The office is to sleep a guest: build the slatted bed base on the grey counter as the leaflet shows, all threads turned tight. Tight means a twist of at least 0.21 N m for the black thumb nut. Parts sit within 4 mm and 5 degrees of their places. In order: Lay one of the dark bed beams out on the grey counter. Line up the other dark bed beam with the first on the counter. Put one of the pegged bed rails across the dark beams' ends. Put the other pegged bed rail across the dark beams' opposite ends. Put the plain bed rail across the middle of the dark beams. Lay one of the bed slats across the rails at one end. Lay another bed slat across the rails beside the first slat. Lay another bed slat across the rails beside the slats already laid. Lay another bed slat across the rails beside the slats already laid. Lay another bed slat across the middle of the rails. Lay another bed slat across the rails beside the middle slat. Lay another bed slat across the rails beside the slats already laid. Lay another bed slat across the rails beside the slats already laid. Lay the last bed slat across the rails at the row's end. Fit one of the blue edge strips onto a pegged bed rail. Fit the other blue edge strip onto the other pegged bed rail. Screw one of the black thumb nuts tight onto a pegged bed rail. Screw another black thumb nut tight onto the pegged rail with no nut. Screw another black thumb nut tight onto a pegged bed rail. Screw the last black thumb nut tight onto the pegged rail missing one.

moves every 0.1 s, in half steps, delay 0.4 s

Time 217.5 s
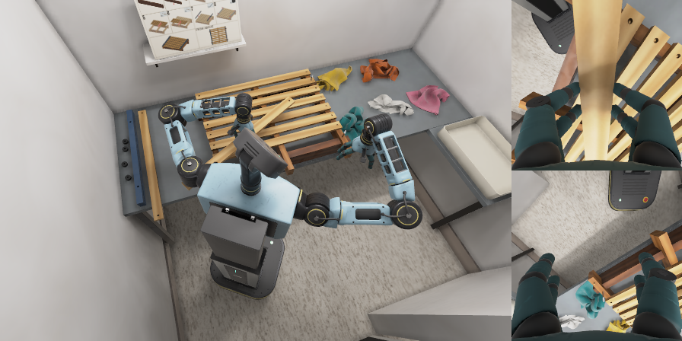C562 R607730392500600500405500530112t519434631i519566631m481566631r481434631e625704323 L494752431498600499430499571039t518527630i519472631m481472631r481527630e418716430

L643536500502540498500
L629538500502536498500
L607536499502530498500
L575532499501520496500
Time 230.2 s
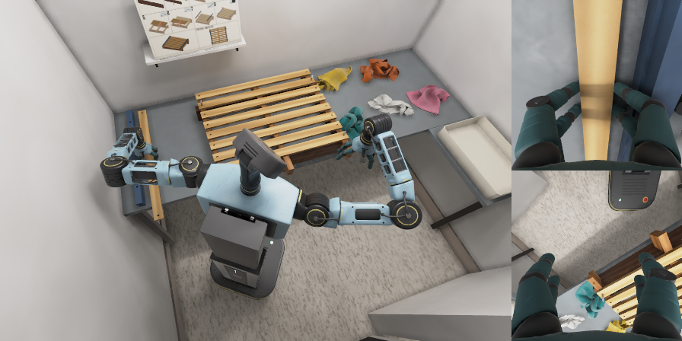C562 R607730392500600500405500530112t519434631i519566631m481566631r481434631e625704323 L364805432500600499405500469042t518529631i519471632m481470631r481529632e377715366

Lt500479493i500534486m500532487r500468487
Lt500480494i500533487m500531488r500469488
Li500532487
Lt500481494m500530488r500470488
Li500531488m500530489
L504486499
L508462499
L522434499502506500500
L546408499500512500500e502490461
L571394502500518500500e503490463
L589390503500524500500e503496475
L602394504500526500500
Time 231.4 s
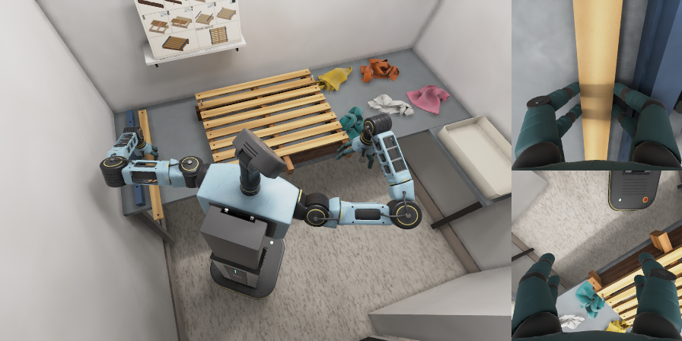C562 R607730392500600500405500530112t519434631i519566631m481566631r481434631e625704323 L364804433500600499405500469039t518527630i519473631m481472631r481527631e377715365

L610402504500528500500
L616408504500530500500
L620414503498532500500
L626420502498532498500
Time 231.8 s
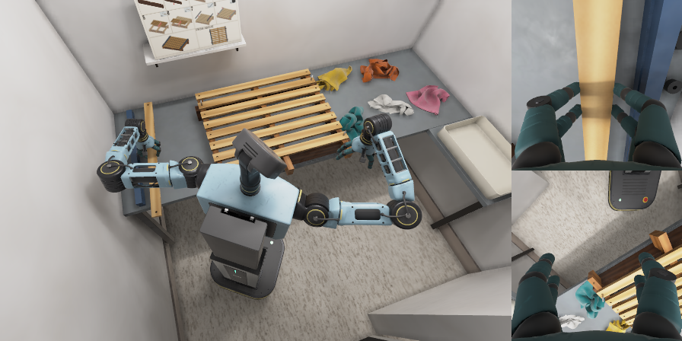C562 R607730392500600500405500530112t519434631i519566631m481566631r481434631e625704323 L373788433500600500403500477039t518527630i519473631m481472631r481527631e377713359

L630428502498532498500
L634436501500534498500e499510561
L638444502500534498500e501512577
L641452500500534498500e507512592
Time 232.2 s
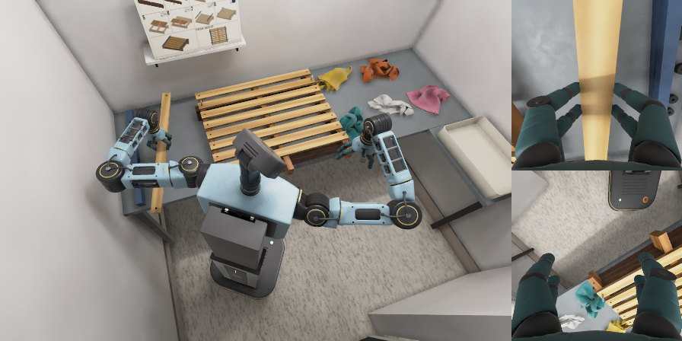C562 R607730392500600500405500530112t519434631i519566631m481566631r481434631e625704323 L391773434499600500400499493039t518527630i519473631m481472631r481527631e377712359

L643460498500534498500
L645468495498534500500
L647474493500536498500
L648478489500536498500
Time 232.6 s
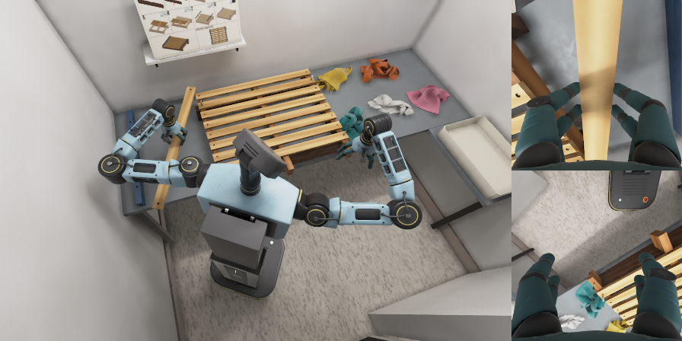C562 R607730392500600500405500530112t519434631i519566631m481566631r481434631e625704323 L412762435499600500401499511039t518527630i519473631m481472631r481527631e377713368

L649482485500536498500
L648484477498536498500
Re500500502 L648486473498538498500e587500629
L647488469498538498500e600496621
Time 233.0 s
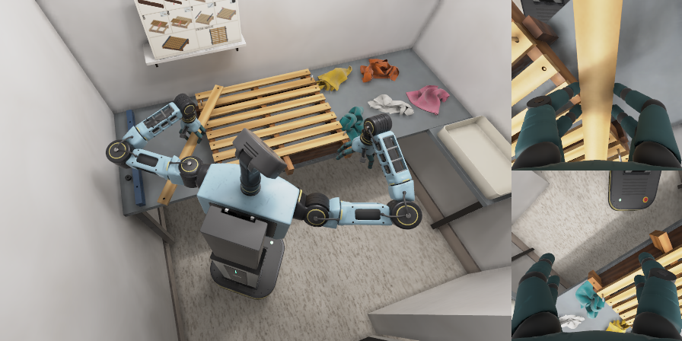C562 R607730392500600500405500530112t519434631i519566631m481566631r481434631e625704323 L435757435498600500405498530039t518527630i519473631m481472631r481527631e380714386

L646490465500538498500e609492612
L644492461500536498500
L644494461500536498500
L644496461500536498500
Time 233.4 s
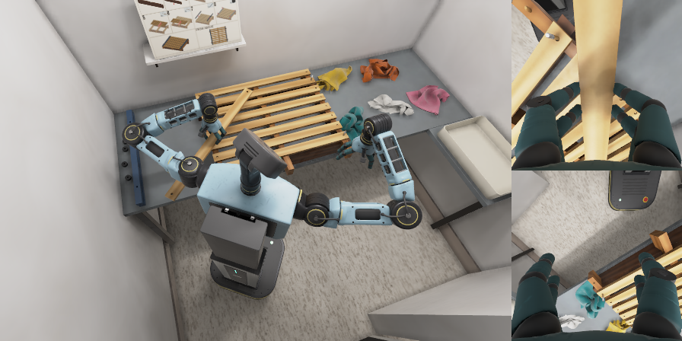C562 R607730392500600500405500530112t519434631i519566631m481566631r481434631e625704323 L459754433498600499412499548039t518527630i519473631m481472631r481527631e390716407

L644496461500536498500
L644498461500536498500
L644500463498536498500e654492534
L644504465498534498500e650490519
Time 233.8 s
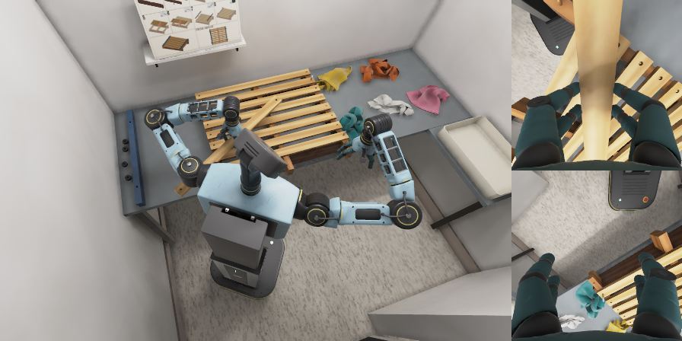C562 R607730392500600500405500530112t519434631i519566631m481566631r481434631e625704323 L482753428498600500424499565039t518527630i519473631m481472631r481527631e409715425

Re500498500 L644510465500534498500e648490505
L643518465500534498500
L641524468500534498500
L633542469500532498500
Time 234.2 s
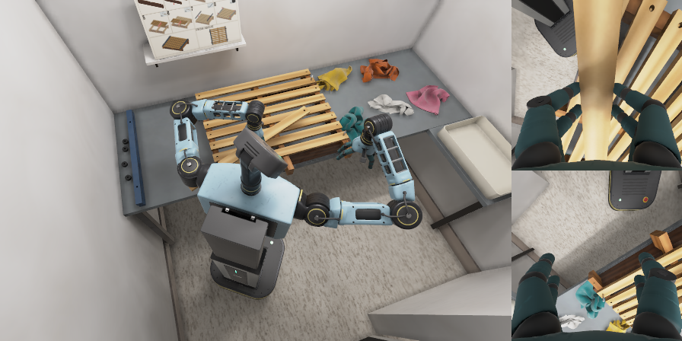C562 R607730392500600500405500530112t519434631i519566631m481566631r481434631e625704323 L505753423498600499438499579039t518527630i519473631m481472631r481527631e433714434

L623560472500530498500
L598572478502522498500
L564576485502516498500
L535568489
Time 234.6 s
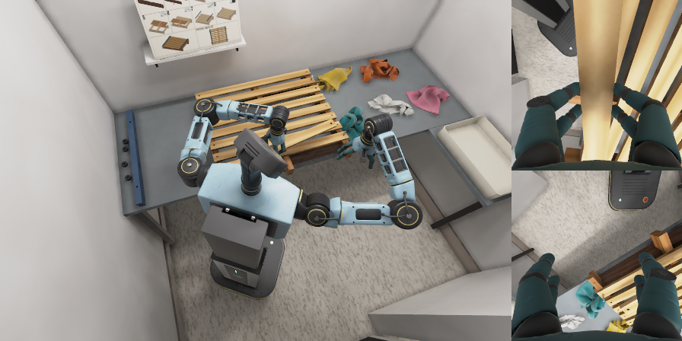C562 R607730392500600500405500530112t519434631i519566631m481566631r481434631e625704323 L526755419497600499452500588039t518527630i519473631m481472631r481527631e456713434

L513552494
L504532497
L500518498
L498510498500500498500
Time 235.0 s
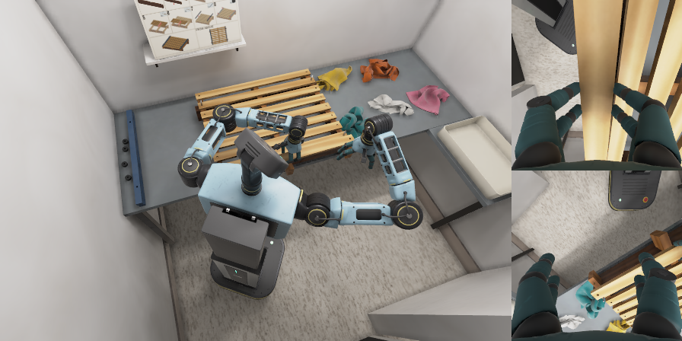C562 R608730392500600500405500530112t519434631i519566631m481566631r481434631e625704323 L546766415496600499467500594039t518527630i519473631m481472631r481527631e473717430

hold
L498500498
hold
hold
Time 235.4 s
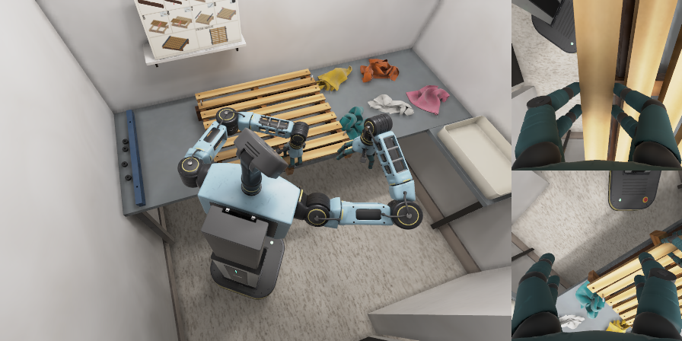C562 R607730392500600500405500530112t519434631i519566631m481566631r481434631e625704323 L548773414497600499469500595039t518527630i519473631m481472631r481527631e474721429

hold
hold
L496498499
L494498499
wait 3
L498496498
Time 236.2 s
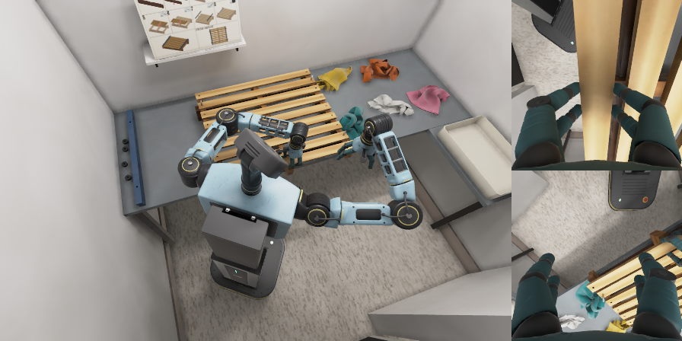C562 R607730392500600500405500530112t519434631i519566631m481566631r481434631e625704323 L548774414498600499469500595039t518527630i519473631m481472631r481527631e474721429

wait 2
L496498499
L496500499
L496502499
L496506499
L498510498
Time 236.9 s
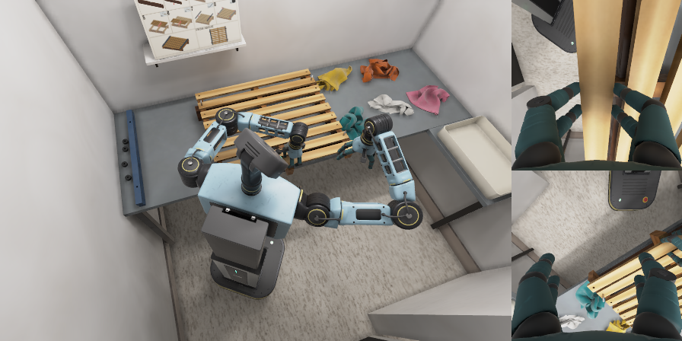C562 R607730392500600500405500530112t519434631i519566631m481566631r481434631e625704323 L548774414498600499469500595039t518527630i519473631m481472631r481527631e474721429

L498514498e500498500
L498516498e500498500
L496516499e500500500
L498514498e504510497
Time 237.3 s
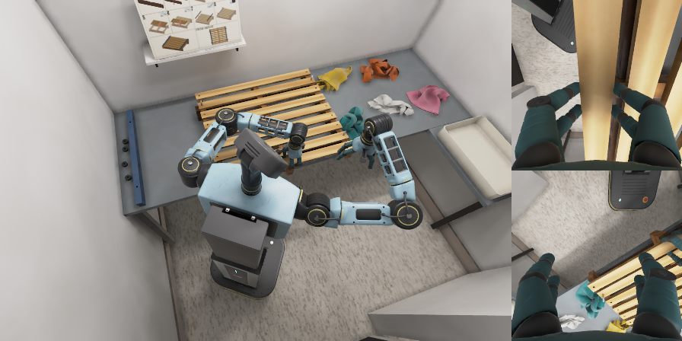C562 R607730392500600500405500530112t519434631i519566631m481566631r481434631e625704323 L548774414498600499469500595039t518527630i519473631m481472631r481527631e474721429

L496514499e500512498
L496512499501500496500e498510500
L496510499t500491498i500517495m500516496r500485496e492502503
Lt500500499i500501500m500500501r500501500e494500503
